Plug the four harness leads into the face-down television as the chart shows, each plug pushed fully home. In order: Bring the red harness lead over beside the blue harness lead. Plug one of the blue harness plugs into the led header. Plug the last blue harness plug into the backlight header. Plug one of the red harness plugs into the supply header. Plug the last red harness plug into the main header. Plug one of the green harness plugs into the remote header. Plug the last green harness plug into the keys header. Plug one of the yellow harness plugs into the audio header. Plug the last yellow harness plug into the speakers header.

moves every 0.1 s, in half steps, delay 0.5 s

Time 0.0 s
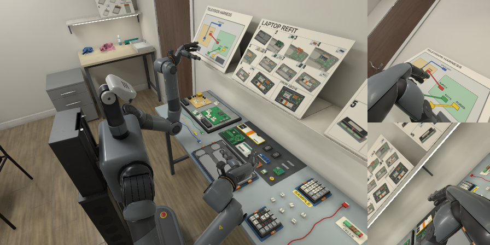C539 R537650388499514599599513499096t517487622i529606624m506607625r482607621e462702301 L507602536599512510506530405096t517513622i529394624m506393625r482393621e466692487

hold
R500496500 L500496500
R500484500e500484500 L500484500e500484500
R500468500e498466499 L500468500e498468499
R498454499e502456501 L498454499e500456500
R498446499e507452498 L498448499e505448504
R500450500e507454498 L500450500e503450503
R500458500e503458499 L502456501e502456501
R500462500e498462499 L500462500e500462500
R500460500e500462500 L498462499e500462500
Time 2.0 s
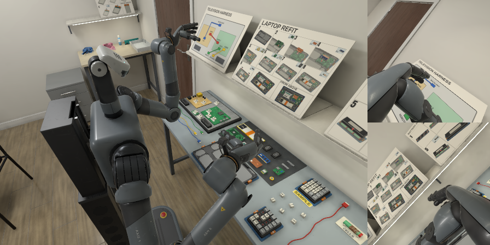C539 R537625388499514599599513499096t517487622i529606624m506607625r482607621e462677301 L507578535599512510506530405096t517513622i529394624m506393625r482393621e466668486

Lm500529496r502518501
Lm500553478r504547491
Li500501500m500552461r505561462
Lm500530457r503544447
Lm500510473
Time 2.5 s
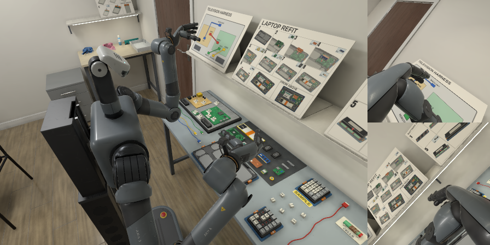C539 R537625388499514599599513499096t517487622i529606624m506607625r482607621e462677301 L507578536599512510506530405096t517513622i529394623m506393625r482393621e466668487

Lm500501490
Lm500501497r500500495
hold
Rm500495500r500499500
Rm500471496r502482501
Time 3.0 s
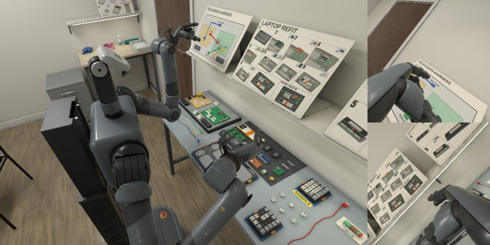C539 R537625388499514599599513499096t517487622i529606624m506607625r482607621e462677301 L507578536599512510506530405071t517513622i529395624m506455581r487460577e466668487

Rm500447478r504452490
Ri500499500m500448461r505439462
Rm500470457r503458451
Rm500490473r501484464
Rm500499490r500498482
Rm500499497r500500492
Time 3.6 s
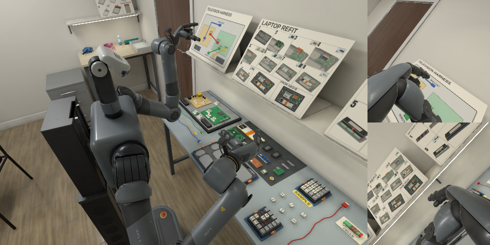C539 R537625388499514599599513499096t517487622i529606624m506596624r483601622e462677301 L507578536599512510506530405071t517513622i529395624m506456575r487460567e466668487

R499500502t500502501i499494502r500500495 L498500499t500498501i499506502
R498496506509496505500t500507502i499487502 L494504494511496500500t500493502i499513502
R495492513521492512500t500511502i499485499 L486510487524490498500t500489502i499515499
R495488526537484521500t500510501i499489497 L476518477543480498500t500490501i499511497e418576505
R493482538552476533500t500511498i499491490 L470528466561472496500t500489498i499509490e377598499
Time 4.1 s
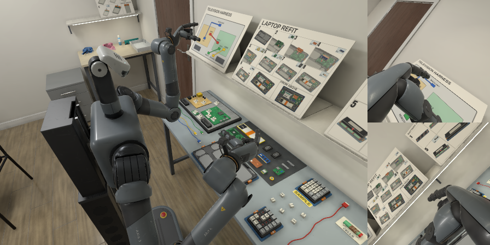C539 R537625388499514599599513499071t517487622i529605624m506544576r487541572e462677301 L507578536599512510506530405071t517513622i529395624m506456575r487460567e466668487

R489480549562472541500t500510493i499489485 L465538462575472499500t500490493i499511485
R488480553563470543500t500511487i499490488 L462542463582476503500t500489487i499510488e343582470
R492484552559470548500t500511486i500497494 L460552463583484510500t500489486i499510494e317560478
R495490549555470555500t500510491i500497499 L460564463583492516500t500490491i499510499e317536472
R499494546549468560500t500500501i500496499 L461578465581500524500t500489496i500505500
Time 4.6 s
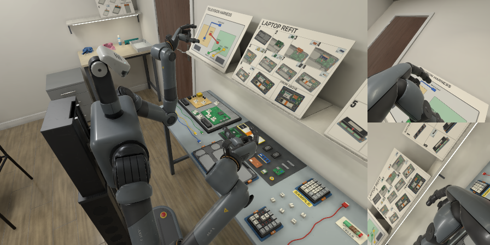C539 R536623391492497600597522508052t517498624i527588624m506544575r487541567e462680305 L504580533598508520514547413052t517502624i527412624m506456575r487460567e457677486

R502498543544466562500t500506502i499489497m500500498r500500498 L461590465574508530500t500490499i500505500
R503502541541468565500t500502498i500499500m500501500r500499500 L463594468562518534500t500496499
R503504541540470567500t500501496i500502501r500500501 L465596473551524537500
R505512546535472569500m500500501r500500501 L467596478539530535500t500499500
R506520551530472572500t500501499i500499500 L469596479528534535500t500498500e406438507
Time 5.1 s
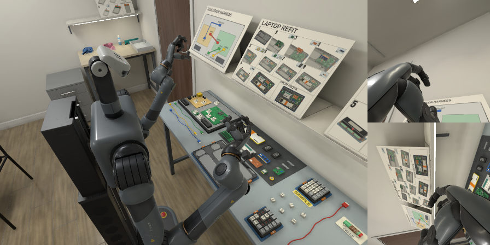C539 R534616406484433573568546557026t517517609i527575609m506544575r487540567e463694328 L492595523592490538519596479023t517483609i526431609m506456575r487460567e404696478

R508524549527472575500i500501500 L472596477522538535500t500501500i500501500e424436516
R509526548525474574500i500501500 L474596478515542535500t500498499i500504499m500500499r500499499e439434529
R506528551522476576500 L473596480510546533500t500498500i500499500m500499500
R504532554519478579500 L473596480505548534500i500499500
R500536555515480573500 L477588481502546530500r500500501
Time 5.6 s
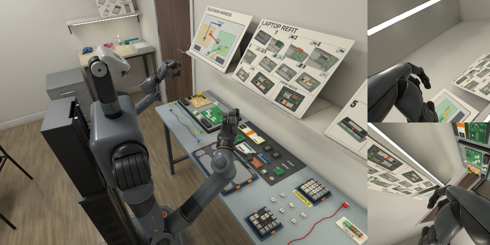C539 R536616417519411542514545588024t517517608i526573609m506544575r487540567e460697337 L482621514598506517489595528014t517476608i526434609m506456575r487460567e367683476

R497538552510484567500e618416410 L481580483499544527500
R495542551508486568500e631396423 L481582483497544527500m500501500
R498554554507488577500e606412469 L481590483496548528500
R492560559506490580500e580438507 L481594483495550528500
R482566564501492581500 L481592483493548527500
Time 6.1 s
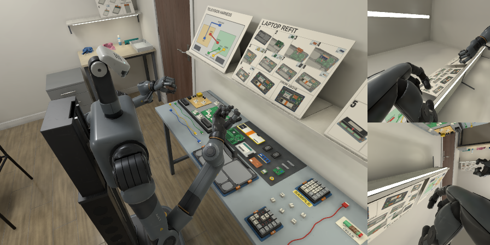C539 R539624430565432534472520594023t517519608i526573609m506544575r487540567e466695333 L475646507593533483477586545012t517474608i526434609m506456575r487459566e356670483

R473570560496496579500 L484580484496540524500
R466572554493500576500 L489556488498528516500
R463572551492502571500 L494530494500516511500
R460574547488504570500 L497512497
R456576540483508566500
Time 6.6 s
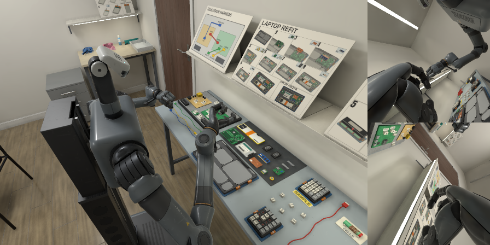C539 R538639445590485540458485589023t517519608i526573609m506544575r487540567e495674321 L469671500566552446478582552011t517473608i526434609m506456575r487459567e360661498

R453578530477512560500 L500500500500500500500
R453578526472514556500
R453576524471514553500
R461564520476510545500
R473544516483506530500
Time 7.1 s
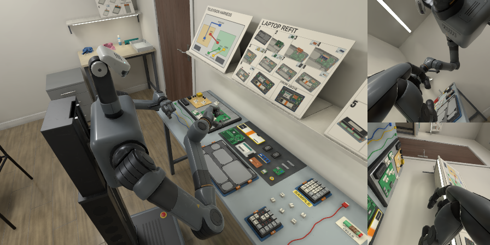C539 R529662460577551538477466591023t517519608i526573609m506544575r487540567e504672336 L465684496545558431480581555011t517473608i526434609m506457575r487459567e367659506

R485526507490504518500
R493510502
R498502499499500502500
hold
hold
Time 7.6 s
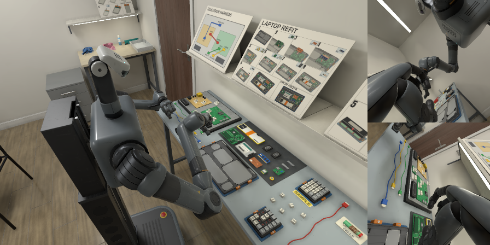C539 R515684467544589513502484599023t517519608i526573609m506544575r487540567e504675353 L465685496544558431480581555011t517473608i526434609m506457575r487459567e367659506

B500500499
B501500493
B503500485
B505500476
R504500499 L504500499 B507500468
B509500460
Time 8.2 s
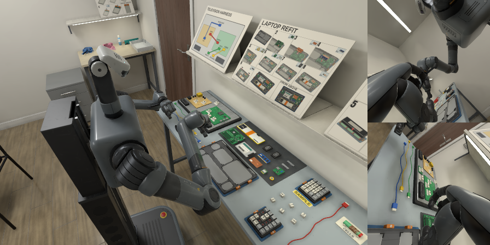C539 R513688468537593508504489599023t517519608i526573609m506544575r487540567e504675356 L465684496545558431480581555011t517473608i526434609m506457575r487459567e368659506

B510500453
R501500498 B511499448
L501498498 B513499442
B514499437
L503500499 B515499432
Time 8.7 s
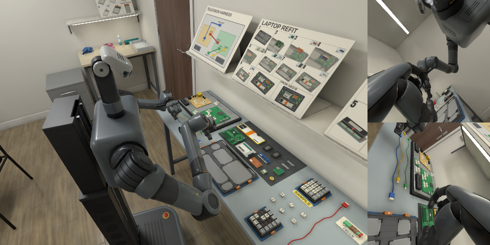C539 R521688460537593505512489599023t517519608i526573609m506544575r487540567e503675351 L475684492539558428484581556011t517473608i526434609m506457575r487459567e377659510

R501500498 B516499427
B516499423
B517499421
R499500497 B518498419
B518498418
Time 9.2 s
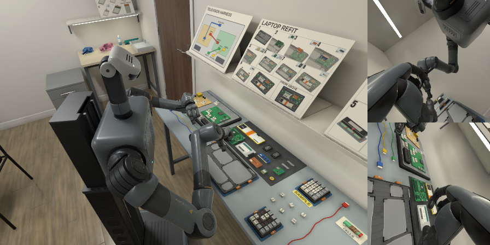C539 R538688437537593497534489594023t517519608i526573609m506544575r487540567e497675334 L501684478522558421497581558011t517473608i526434609m506457575r487459567e407659516

R501500498 L501500498 B517498418
B517498421
B517498422
B517498424
B516499427
